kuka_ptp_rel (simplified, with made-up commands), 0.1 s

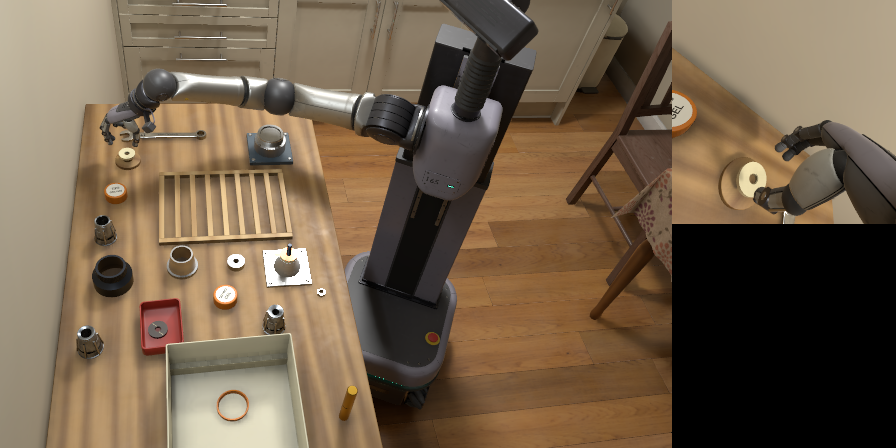R joints 148 103 62 59 44 78 -147, 274 -748 66, 0 0 -100, 19 -98 0, 43, tips 12 11 105, 20 67 106, 5 67 105, -8 34 56. Torso joints 677. Base. Camera 1262 -54 1164, -65 -10 -75, -30 94 13

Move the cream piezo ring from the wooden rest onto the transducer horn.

PTP_REL {A1 -0.02, A2 0.01, A3 -0.08, A4 0.05, A5 0.03, A6 -0.03, A7 0.09}
GRIP(43.2)
